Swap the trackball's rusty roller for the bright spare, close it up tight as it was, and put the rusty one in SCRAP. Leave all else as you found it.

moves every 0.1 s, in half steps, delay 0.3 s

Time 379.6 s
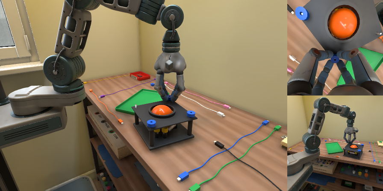C522 R518563399500600500452500588020t500480658i519500659m500519659r480500658e450478408

R500500502500612500500m500483491
R500500502500612500500
R500500502500614500500
R500500502500614500500
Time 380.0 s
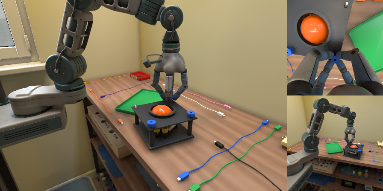C522 R519564399500600500533500594017t500482658i518500657m500518657r482500657e450478411

R500500502500614500500
R500500502500614500500
R500500502500614500500
R500500502500612500500
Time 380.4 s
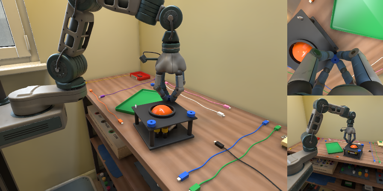C522 R518564399500600500592500540017t500482657i518500657m500518657r482500657e451479414

R500500502500612500500
R500498502500614500500
R500500502500614500500
R500500502500614500500
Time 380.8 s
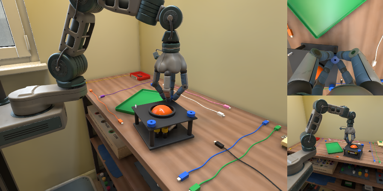C522 R518564399500600500591500459017t500482657i518500657m500518657r482500657e451479416

R500500502500614500500
R500500502500614498500
R500500502500612498500
R500498502500612500500
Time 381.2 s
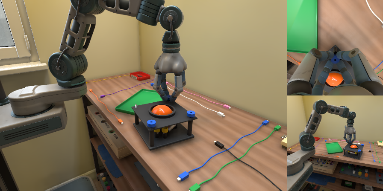C522 R518564399499600500531500405017t500482657i518500657m500519657r482500657e452480418

R500500500500614500500
R500500502500614500500i483499491m499483491r519499490
R500498502500614500500i483499491m499483491r519499490
R500500500500606500500i482499491m499483491r519499490
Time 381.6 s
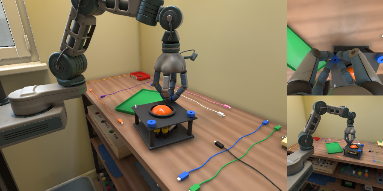C522 R518564399500600500451500413017t500482657i518500657m500519657r482500657e452481419

R500500500500568500500i482499491m499483491r519499490
R500500502500526500500i483499491m499483491r519499490
Ri482498491m499483491r519498490
Ri482498490m499483491r519498490
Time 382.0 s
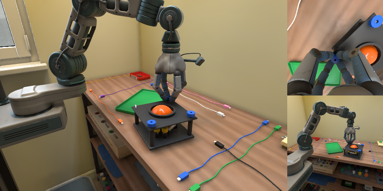C522 R519564399500600500403500475017t500482657i519500657m500519657r482500657e452482421

Rt500510496i487499493m499487494r514499493
Rt500503499i495500498m500496498r505500498
R500500500500492500500t500499500i501500500m500501500r499500500
R500500500500452500500t500497500i503500500m500503500r497500500
R500500500500410500500t500495500i505500500m500505500r495500500
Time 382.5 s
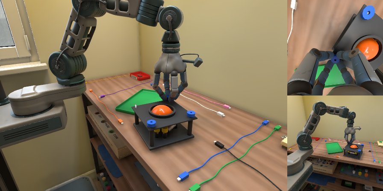C522 R519564399500600500401500487018t500482658i519500657m500519657r482500657e452482421

R500500500500390500500t500493499i506500499m500506499r494500499
R500500500500388500500t500495500m500505500r495500500
R500500500500386500500t500498500i502500500m500502500e500500500
R500500498500386500500r499500500
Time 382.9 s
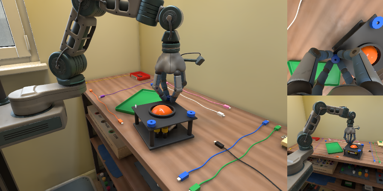C522 R519564399500600500411500455025t500478658i523500658m500522658r479500658e452482420

R500500500500386500500i499500500
R500498498500386500500i499500500
R500500500500386500500
R500500500500386500500
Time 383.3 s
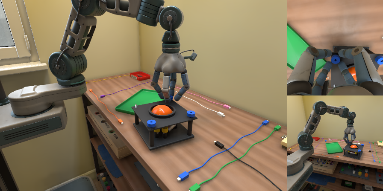C522 R518564399500600500473500404033t500474658i526500657m500526657r474500657e452482420

R500500500500386500500
R500500500500386500500
R500500500500386500500
R500500500500386500500
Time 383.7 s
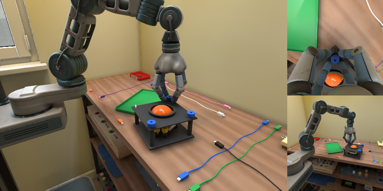C522 R519564399500600500553500415033t500474658i526500657m500526657r474500657e451480418

R500498500500386500500
R500500500500388502500
R500500500500388502500
R500500500500386500500
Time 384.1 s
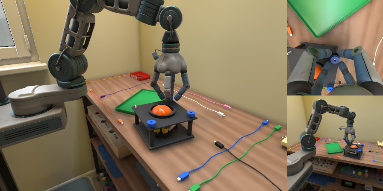C522 R519564399500600500598500482033t500474658i526500657m500526657r474500657e451479416

R500500500500386500500
R500500500500386500500
R500500500500386500500
R500500500500386500500
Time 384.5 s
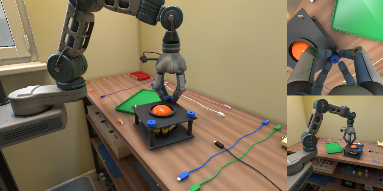C522 R519564399500600500585500552033t500474658i526500657m500526657r474500657e451479414

R498500500500386500500
R500500500500386500500
R500498500500386500500
R500498500500394500500e499498492
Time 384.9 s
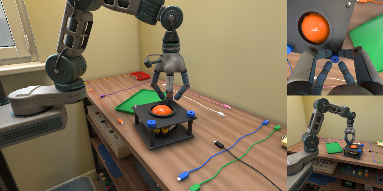C522 R519564399500600500519500598033t500474658i526500657m500526657r474500657e450478411

R500500500500432500500
hold
hold
hold
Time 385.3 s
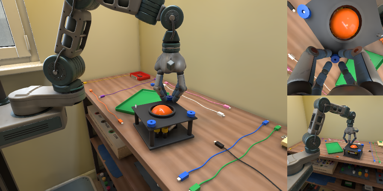C522 R519564399500600500440500580033t500474658i526500657m500526657r474500657e450477408

Rt500505500i495500500m500495500r504500500
hold
Rt500506500i495500500m500495500r504500500
R500500500500508500500t500506500i495500500m500495500r504500500
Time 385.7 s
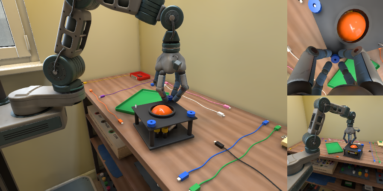C522 R519564399500600500425500567033t500474658i525500657m500526657r474500657e450477408

R500500500500546500500t500506500i498500500m500495500r504500500
R500500500500588500500t500500499i501500500m500499500r504500500
R498500502500610500500t500503499i498500499m500498499r501500500
R498500500500614500500t500508497i490500496m500491496r507500497
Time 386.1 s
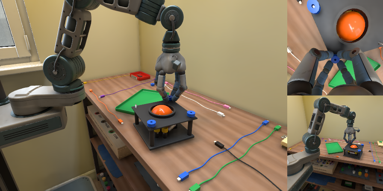C522 R519564399500600500430500571021t500481658i520500658m500520658r479500657e450477408

R498500500500614500500t500513494i483500492m500485492r513500493
R500500502500614500500t500515492i480500490m500481490r518500490
R500500502500614500500t500514493
R500500502500614500500r516500491
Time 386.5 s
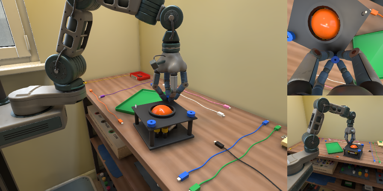C522 R519564399500600500500500600019t500482658i519500658m500520658r481500657e450478410

R500500502500614500500
R500500502500612500500i482500491
R500500502500612500500
R500500502500614500500
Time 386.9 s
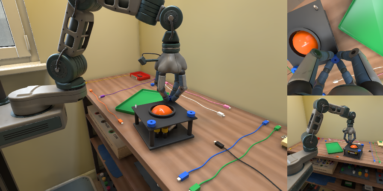C522 R518564399500600500574500567018t500482658i519500657m500519657r482500657e451478413

R500500502500614500500
R500500502500614500500
R500500502500614500500
R500498502500614500500
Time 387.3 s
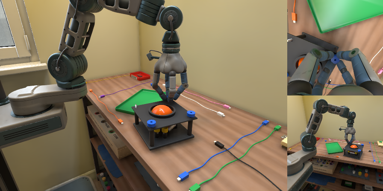C522 R518564399500600500600500490018t500482658i518500657m500519657r482500657e451479415

R500500502500614500500
R500500502500612500500
R500498500500612500500
R500500500498614500500
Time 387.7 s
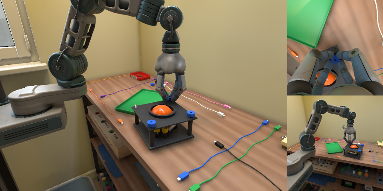C522 R518564399500600500560501420018t500482658i518500657m500519657r482500657e451480417

R500500500498614500500
R500500500500614500500
R500500500500614500500
R500498500500614500500
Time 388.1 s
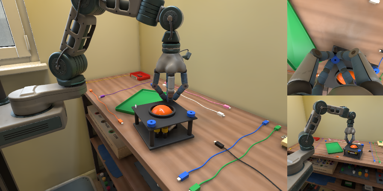C522 R518564399500600500482500402018t500482658i519500657m500519657r482500657e452481419

R500500500500614500500
R500500500500606500500
R500500502498568500500
hold
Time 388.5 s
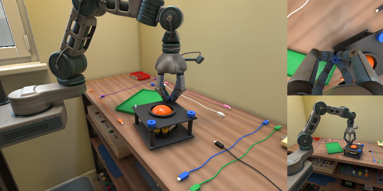C522 R519564399500600500415500447018t500482658i519500657m500519657r482500657e452482420

R500498500500504500500
hold
hold
hold
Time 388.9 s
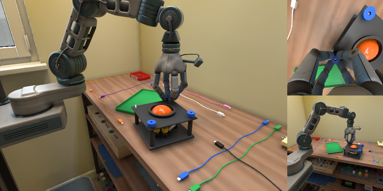C522 R519564399500600500401500485018t500482658i519500657m500519657r482500657e452483421

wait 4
Rt500507497i491500496m500490496r508500496
R500498500500492500500t500501500i501500500m500501500r501500500
R500498500500454500500t500498500i502500500m500502500r498500500
R500498500500412500500t500496500i504500500m500504500r496500500
R498500500500390500500t500492499i506500499m500506499r493500499
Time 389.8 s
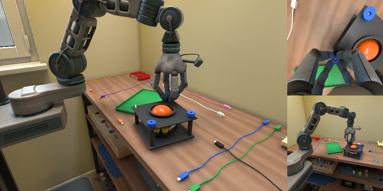C522 R519564399500600500401500485018t500482658i519500658m500519658r481500657e452483421

R498500500500386500500r493500500
R500500500500386500500t500497500i503500500m500502500r497500501
R502500498500386500500r500500501e502500498
R500500500500386500500
